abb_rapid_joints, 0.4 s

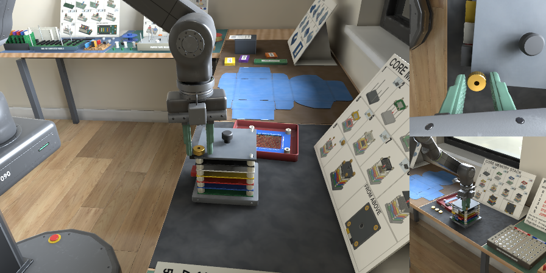R joints -10 48 79 0 53 81, 607 30 880, 0 0 -100, 95 32 0, 31. Torso joints 453. Base. Camera 789 -516 1241, -26 83 -50, 96 27 -4
MoveAbsJ [-10.0,47.6,79.3,0.0,52.9,81.4], vmax, fine, tool0;
g_MoveTo 31.3;
Set_torso [453.4];
Set_base [0.0,0.0,0.0];

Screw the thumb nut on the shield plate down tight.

MoveAbsJ [-10.0,47.6,79.3,0.0,53.0,26.8], vmax, fine, tool0;
